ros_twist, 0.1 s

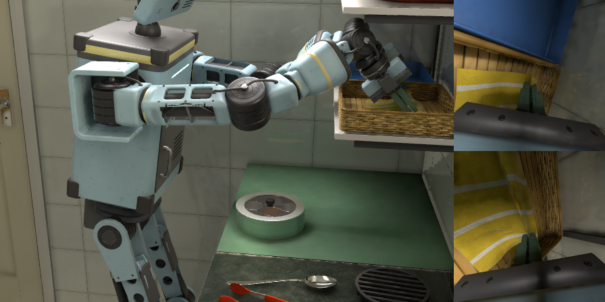R 714 -98 400, 68 3 -74, 73 4 68, 2. L 706 106 403, 66 23 -71, 73 3 68, 2. Base. Camera 559 -1589 811, -19 92 -34, 98 20 0

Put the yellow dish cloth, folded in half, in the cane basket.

right_twist: {linear: {x: 0.052, y: 0.006, z: -0.043}, angular: {x: -0.04, y: 0.24, z: 0.02}}
right_gripper: {position: 0.004}
left_twist: {linear: {x: 0.058, y: 0.000, z: -0.044}, angular: {x: 0.00, y: 0.25, z: 0.05}}
left_gripper: {position: 0.005}
cmd_vel: {linear: {x: 0.000, y: 0.000}, angular: {z: 0.00}}
